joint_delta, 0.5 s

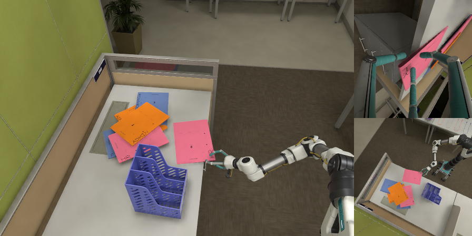R joints 5 53 -40 104 -18 -53 87, 611 -420 15, 78 -29 -56, 52 -19 83, 40, tips 0 -26 199, 23 13 199, -23 13 199. Torso joints 361. Base. Camera 470 523 1452, 23 -63 -74, -95 -30 -4

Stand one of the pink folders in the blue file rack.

R543490484458525518485499t500499500i500500500m500500500 B500500500
